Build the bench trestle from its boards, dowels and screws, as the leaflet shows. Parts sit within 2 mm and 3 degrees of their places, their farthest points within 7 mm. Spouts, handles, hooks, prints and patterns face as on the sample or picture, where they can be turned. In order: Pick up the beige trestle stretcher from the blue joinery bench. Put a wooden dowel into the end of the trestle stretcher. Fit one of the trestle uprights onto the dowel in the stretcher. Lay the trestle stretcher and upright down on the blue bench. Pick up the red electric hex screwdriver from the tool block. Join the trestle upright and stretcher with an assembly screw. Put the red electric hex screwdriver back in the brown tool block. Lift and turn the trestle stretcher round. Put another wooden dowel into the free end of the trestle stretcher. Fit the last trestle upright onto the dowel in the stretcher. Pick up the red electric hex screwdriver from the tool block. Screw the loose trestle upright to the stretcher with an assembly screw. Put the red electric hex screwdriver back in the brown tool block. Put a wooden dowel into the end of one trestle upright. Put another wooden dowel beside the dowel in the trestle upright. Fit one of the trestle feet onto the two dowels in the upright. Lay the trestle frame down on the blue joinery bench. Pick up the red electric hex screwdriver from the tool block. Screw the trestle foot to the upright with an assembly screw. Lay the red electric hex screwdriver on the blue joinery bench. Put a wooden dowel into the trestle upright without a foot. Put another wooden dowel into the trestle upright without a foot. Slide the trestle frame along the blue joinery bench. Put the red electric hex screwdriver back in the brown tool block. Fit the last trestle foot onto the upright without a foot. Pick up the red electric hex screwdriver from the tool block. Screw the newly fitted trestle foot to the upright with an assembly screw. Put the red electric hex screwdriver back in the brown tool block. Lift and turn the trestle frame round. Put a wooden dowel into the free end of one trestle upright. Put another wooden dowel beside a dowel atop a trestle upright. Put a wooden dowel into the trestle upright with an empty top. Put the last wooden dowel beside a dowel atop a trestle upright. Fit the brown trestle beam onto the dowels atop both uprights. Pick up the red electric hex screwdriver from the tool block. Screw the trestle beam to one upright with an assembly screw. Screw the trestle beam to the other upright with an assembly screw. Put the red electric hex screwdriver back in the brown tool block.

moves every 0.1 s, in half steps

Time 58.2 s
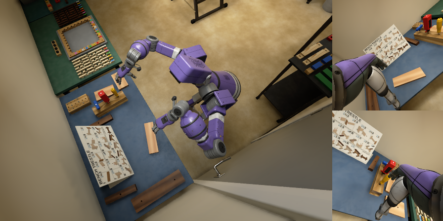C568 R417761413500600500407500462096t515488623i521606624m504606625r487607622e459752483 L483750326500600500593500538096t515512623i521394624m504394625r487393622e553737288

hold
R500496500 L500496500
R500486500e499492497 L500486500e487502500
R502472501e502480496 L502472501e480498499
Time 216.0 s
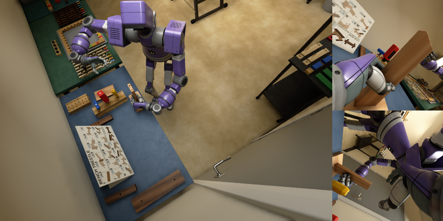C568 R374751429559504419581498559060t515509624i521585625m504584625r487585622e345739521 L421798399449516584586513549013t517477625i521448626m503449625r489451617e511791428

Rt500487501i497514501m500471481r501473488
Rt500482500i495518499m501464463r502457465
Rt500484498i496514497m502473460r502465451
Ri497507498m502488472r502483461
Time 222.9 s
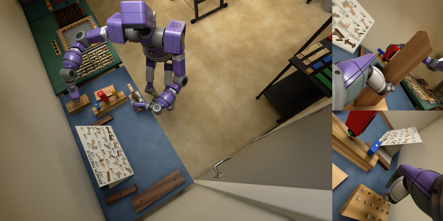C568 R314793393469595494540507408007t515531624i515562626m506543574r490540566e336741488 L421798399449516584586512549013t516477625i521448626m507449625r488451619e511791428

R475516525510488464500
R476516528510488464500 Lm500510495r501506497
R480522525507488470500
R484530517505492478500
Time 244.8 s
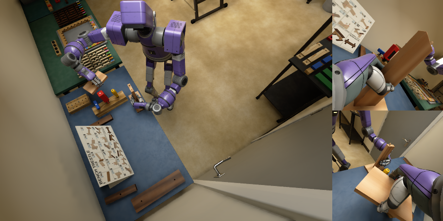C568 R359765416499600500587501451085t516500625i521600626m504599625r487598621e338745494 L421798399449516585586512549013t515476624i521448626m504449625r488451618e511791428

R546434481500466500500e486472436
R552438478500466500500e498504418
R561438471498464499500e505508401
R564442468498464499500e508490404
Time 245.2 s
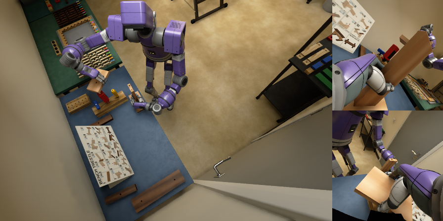C568 R369753412499600500596501472085t516500625i521600626m504599625r487598621e336742477 L421798399449516585586512549013t515476624i521448626m504449625r488451618e511791428

R569446469500462500500e509472410
R572450466500462500500e513466412
R574456462499462497500e517460412
R576460459499462497500e525460411
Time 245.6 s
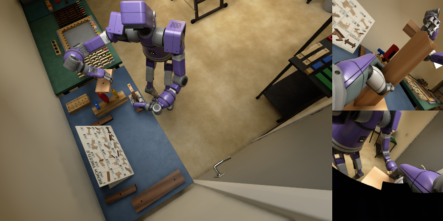C568 R384743405499600500600501500085t516500625i521600626m504599625r487598621e339735457 L421798399449516585586512549013t515476624i521448626m504449625r488451618e511791428

R576466459498464499500e533460413
R580472461500464500500e540460417
R582476460500462500500e548460419
R584484465498464499500e549462429
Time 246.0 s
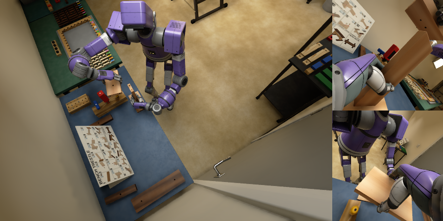C568 R403736395499600500595501531085t515500625i521600626m504599625r487598621e348726439 L421798399449516585586512549013t515477624i521448626m504449625r488451618e511791428

R589492473498462499500e554470432
R593510495498468499500e550492445
R597526518498474499500e542510459
R588536535500486500500
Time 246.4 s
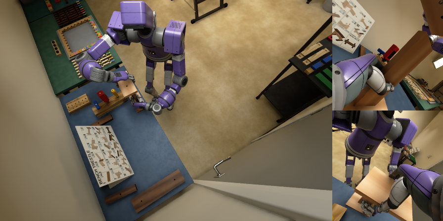C568 R424740395499600500586501551085t515500625i521600626m504599625r487598621e358723426 L421798399449516585586512549013t515476624i521448626m504449625r488451618e511791428

R577544543
R556540539501502498500
R540532531499506497500
R521518516
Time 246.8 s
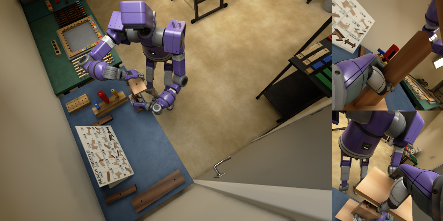C568 R435748403499600499587501550085t515500625i521600626m504599625r487598621e361729425 L421798399449516585586512549013t515476624i521448626m504449625r488451618e511791428

hold
R500500500
hold
R498498499
R486500497
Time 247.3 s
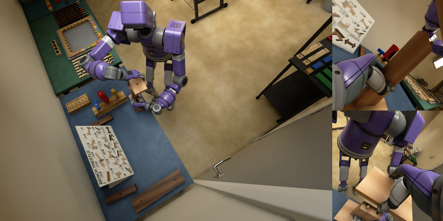C568 R435748403500600500587500549085t515500625i521600626m504599625r487598621e361729425 L421798399449516585586512549013t515476624i521448626m504449625r488451618e511791428

R469504495499498502500
R456506493499496502500
R448508491
R456512493500498500500
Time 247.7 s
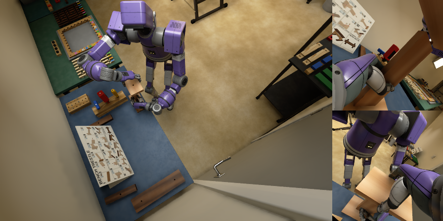C568 R427749401499600499586501551085t515500625i521600626m504599625r487598621e357730428 L421798399449516584586512549013t515476624i521448626m504449625r488451618e511791428

R465516493499498502500
R481516497499498502500
R492516498
R500514500
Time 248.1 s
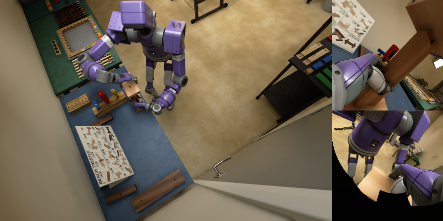C568 R422752400499600499585502552085t515500625i521600626m504599625r487598621e355732431 L421798399449516585586512549013t515476624i521448626m504449625r488451618e511791428

R500512500t499537497i500482503r501492501
R500508500
Lt501447472i497538475m501510494
hold
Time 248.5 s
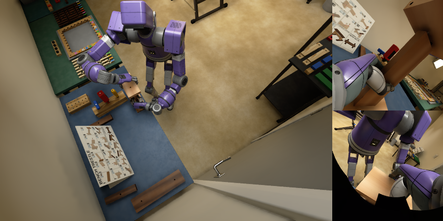C568 R422755400499600499585502552085t515500625i521601626m504599625r488599621e355733431 L421798399449516584586512550013t515476624i521448626m505449625r488451618e511791428

hold
R498508499t500543495i499478503m501487500r501491501 Lm500509496
R498514499t502555489i499470503m501482500r501489501e495498504
R498518499t502557488i499469503
